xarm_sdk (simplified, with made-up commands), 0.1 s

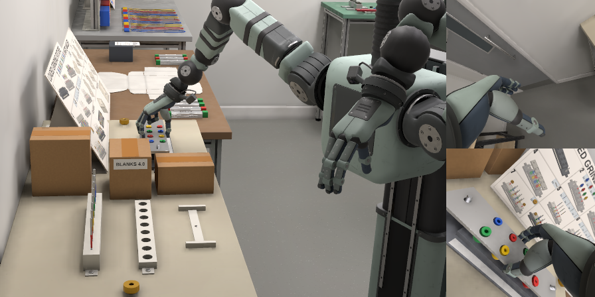R 272 -661 54, 0 1 -100, 92 -40 0, 54, tips 11 5 105, 19 71 105, 5 72 105, -8 36 46. L 470 380 330, 0 0 -100, -97 -23 0, 81, tips 13 10 103, 18 -89 104, 3 -89 105, -11 -90 102. Base. Camera 1155 1148 718, -49 -80 -33, -86 51 4
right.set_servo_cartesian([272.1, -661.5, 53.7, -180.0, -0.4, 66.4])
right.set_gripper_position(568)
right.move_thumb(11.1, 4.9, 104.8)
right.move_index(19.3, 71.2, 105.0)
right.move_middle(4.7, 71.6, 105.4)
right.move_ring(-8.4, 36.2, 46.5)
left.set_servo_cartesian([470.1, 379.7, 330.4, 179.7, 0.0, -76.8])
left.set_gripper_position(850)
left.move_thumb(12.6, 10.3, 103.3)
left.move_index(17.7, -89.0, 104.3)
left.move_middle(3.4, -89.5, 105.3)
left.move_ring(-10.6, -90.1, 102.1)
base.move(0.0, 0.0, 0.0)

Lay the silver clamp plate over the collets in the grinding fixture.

right.set_servo_cartesian([271.7, -661.0, 50.6, -180.0, -0.3, 66.4])
right.set_gripper_position(411)
right.move_thumb(12.5, 24.0, 103.6)
right.move_index(18.9, 61.6, 104.3)
right.move_middle(5.5, 61.9, 103.2)
right.move_ring(-8.3, 36.2, 46.4)
left.set_servo_cartesian([469.8, 379.9, 330.4, 179.7, -0.1, -76.8])
